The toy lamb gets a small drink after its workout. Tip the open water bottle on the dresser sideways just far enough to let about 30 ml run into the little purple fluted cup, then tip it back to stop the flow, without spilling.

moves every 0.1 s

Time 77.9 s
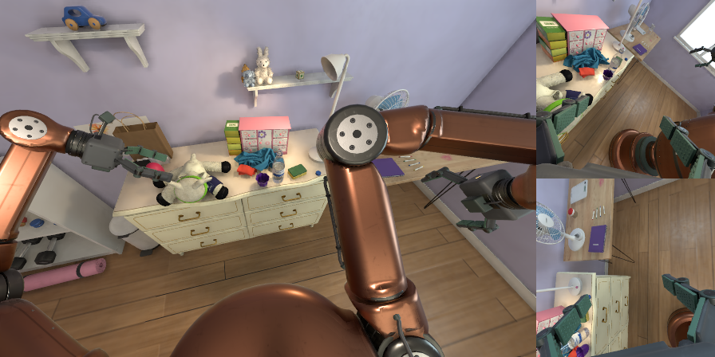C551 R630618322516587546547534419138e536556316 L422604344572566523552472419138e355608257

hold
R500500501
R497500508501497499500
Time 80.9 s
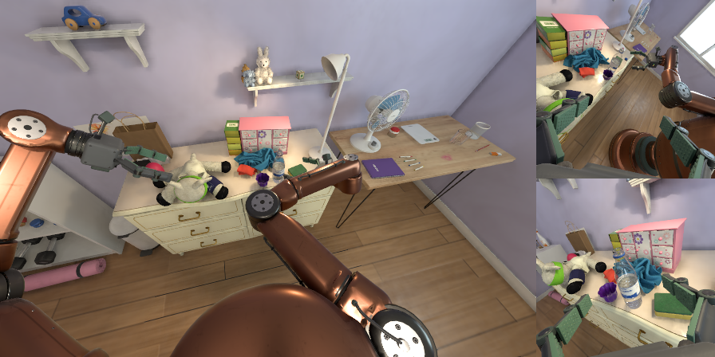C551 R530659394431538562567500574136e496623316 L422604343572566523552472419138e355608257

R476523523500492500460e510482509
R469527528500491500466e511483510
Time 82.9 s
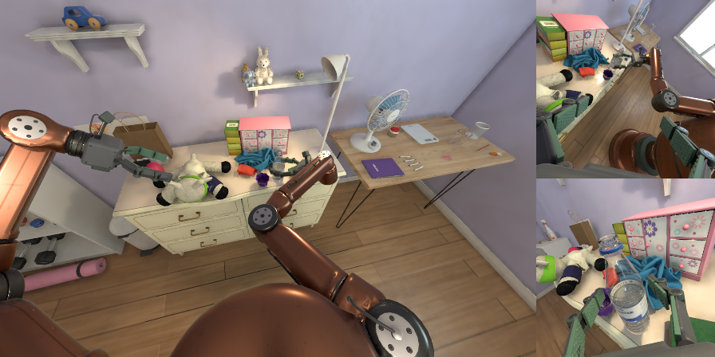C551 R512672409424538553558500582092e498641314 L422604343572566523552472419138e355608257

Re511552486
Re514551487
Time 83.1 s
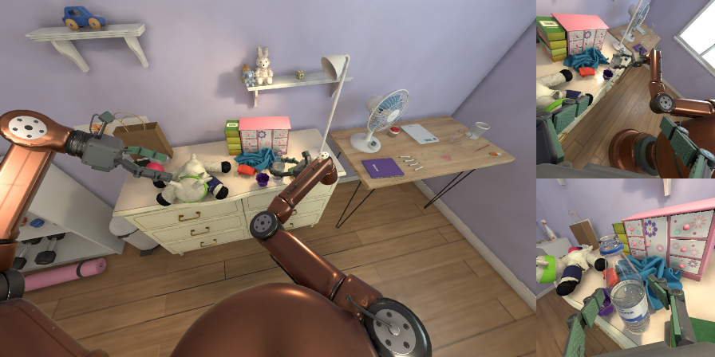C551 R512672409424538553558500582092e499649312 L422605344572566523552472419138e355608257

Re518551487
Re521550487
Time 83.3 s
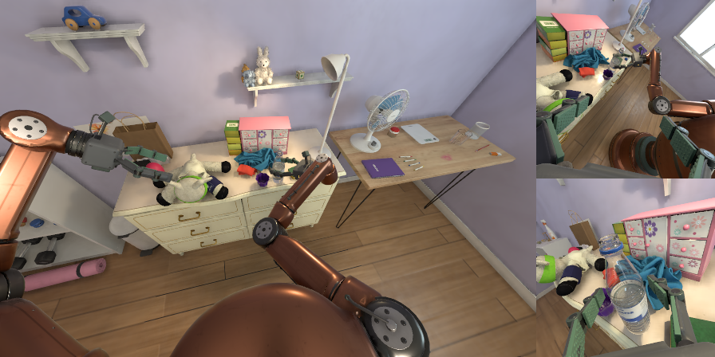C551 R512672409425538553558500582092e502656310 L422604343572566523552472419138e355608257

Re525549487
Re529547487
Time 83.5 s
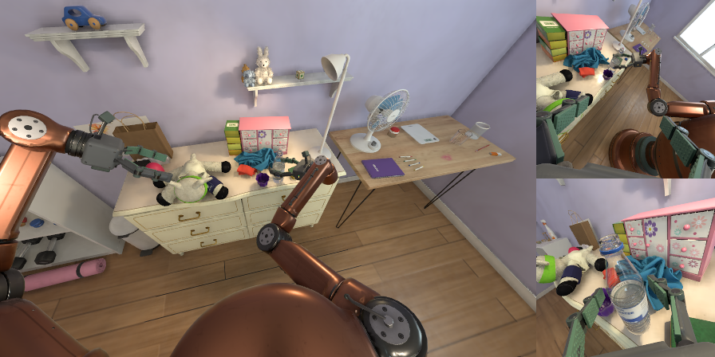C551 R512672409425538553558500582092e505664308 L422604343572566523552472419138e355608257

Re532546488
Re536545488
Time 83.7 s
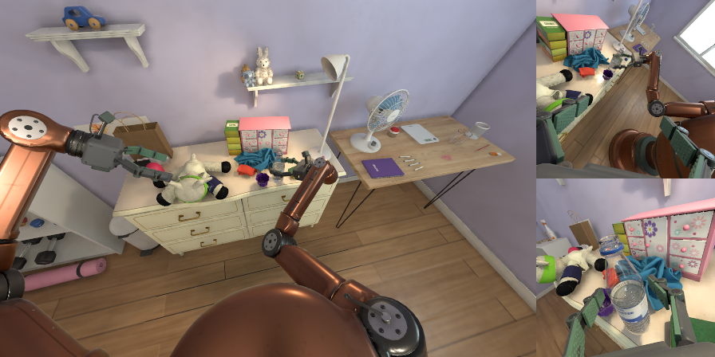C551 R512672409425538553558500582092e510671306 L422604344572566523552472419138e355608257

Re540544488
Re544542489
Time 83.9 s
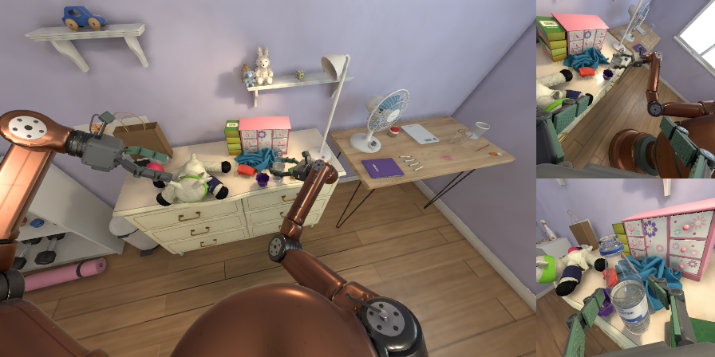C551 R512672409425538554558500581092e515677304 L422605344572566523552472419138e355608257

Re544537490
hold
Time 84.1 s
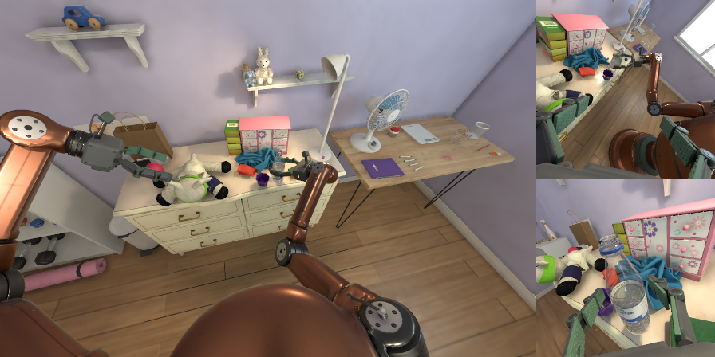C551 R512672409425538554558500581092e522683303 L422604343572566523552472419138e355608257

hold
hold
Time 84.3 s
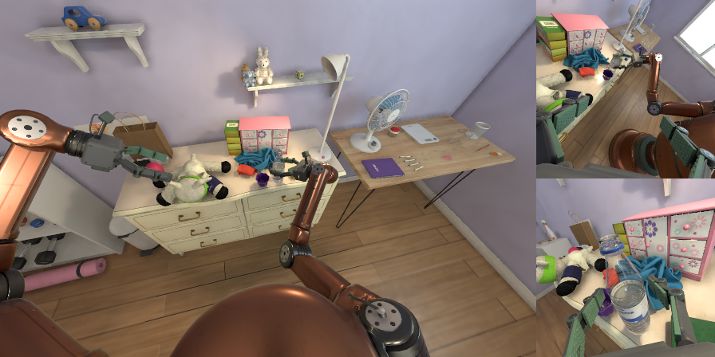C551 R512672409424538554558500582092e526686302 L422604343572566523552472419138e355608257

hold
hold
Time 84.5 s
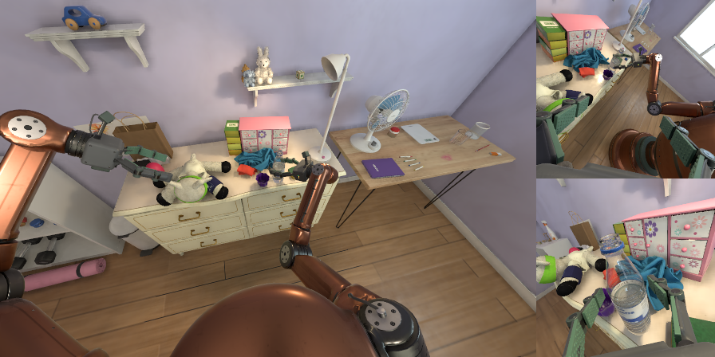C551 R512672409424537554558500582092e526686302 L422604343572566523552472419138e355608257

R500500500500500500460
R500500500500500500460
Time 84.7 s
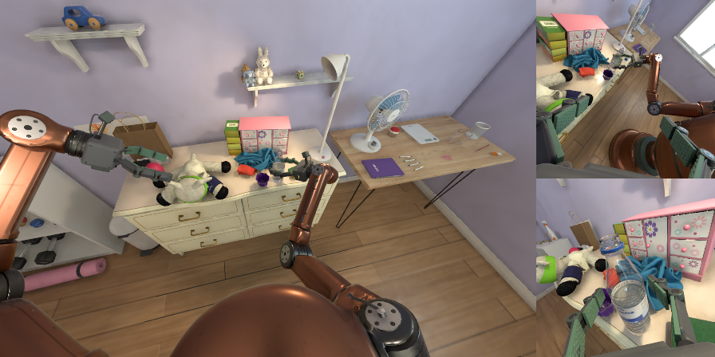C551 R512672409424537554558500582092e526686302 L422604343572566523552472419138e355608257

R500500500500500500460
R500499500500500500460
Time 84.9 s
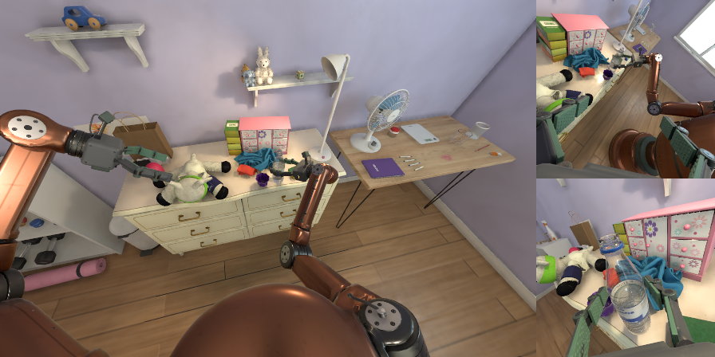C551 R512673409424537554558500582079e526686302 L422604343572566523552472419138e355608257

R500499499500500500460
R500499499500500500460
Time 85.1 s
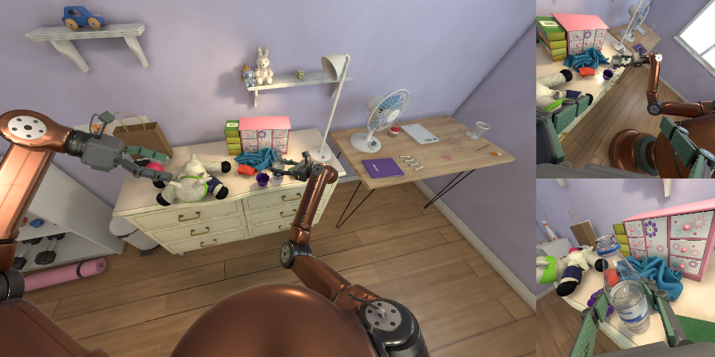C551 R512672409424537554558500582061e526686302 L422604343572566523552472419138e355608257

R500500499500500500460
R500500499500500500490
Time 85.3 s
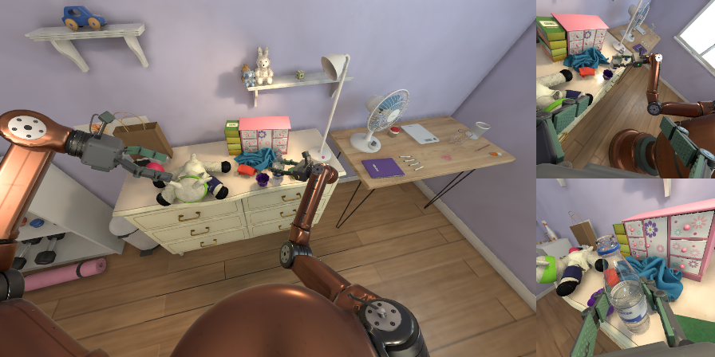C551 R512672409424537554558500582060e526686302 L422604343572566523552472419138e355608257

R500499500500500500490
R500491500501500499490
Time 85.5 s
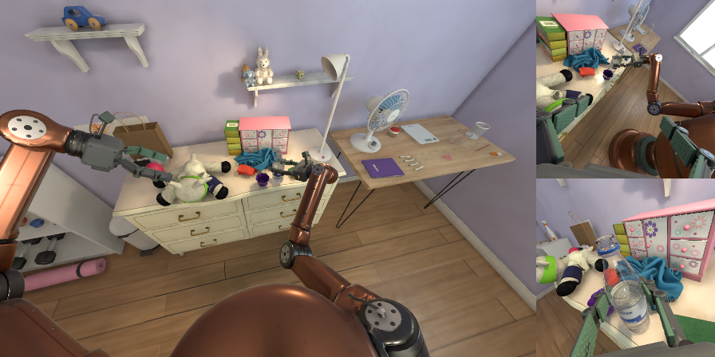C551 R512672409424537554558500582059e526686302 L422604343572566523552472419138e355608257

R500482500502500497500
R500472500505499492500
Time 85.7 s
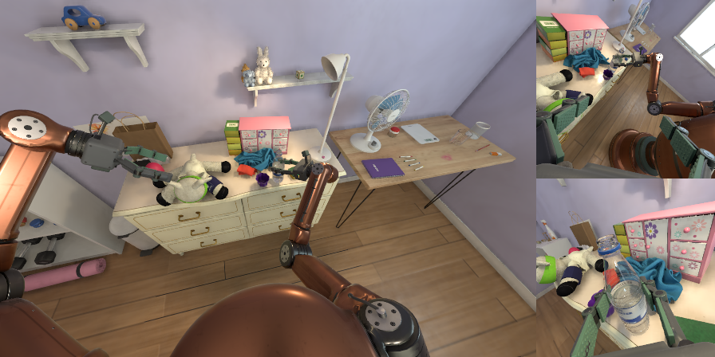C551 R512670409425538554558498582059e526686302 L422604343572566523552472419138e355608257

R501467500509499488500
R501471501511498484500
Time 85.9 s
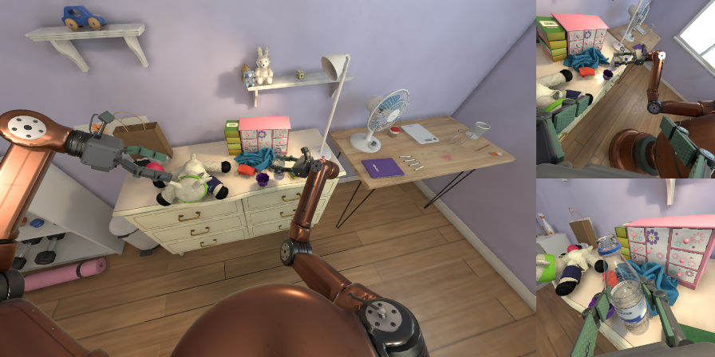C551 R512665409427541555557491582059e526685304 L422604343572566523552472419138e355608257

R501477502513496482500
R500485502513495480500
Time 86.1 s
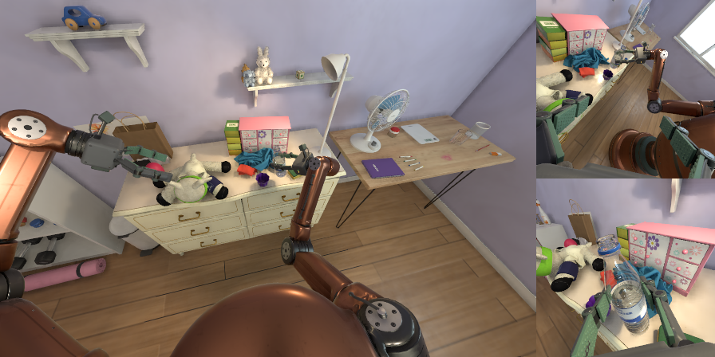C551 R512662409430544557554480582059e527684305 L422604343572566523552472419138e355608257

R500491503513494479500
R500497503512494479500
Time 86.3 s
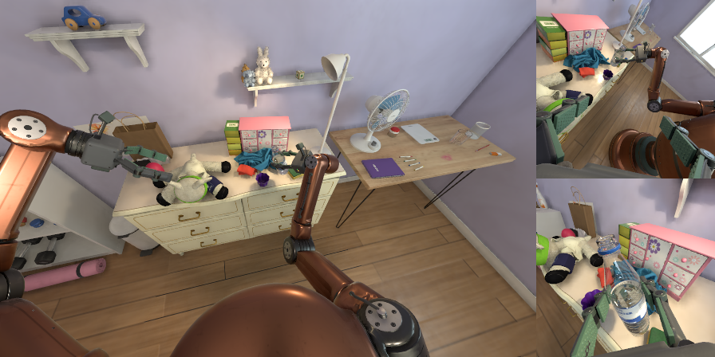C551 R512661410434548558549469582059e529684306 L422604343572566523552472419138e355608257

R500501504512494479500
R500504504511494479500e517504503
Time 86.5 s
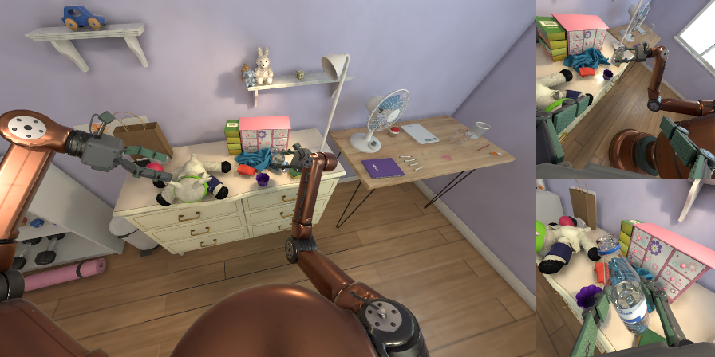C551 R512661411438551559542458581059e531684307 L422604343572566523552472419138e355608257

R500506504511494479500
R500507504510494478500
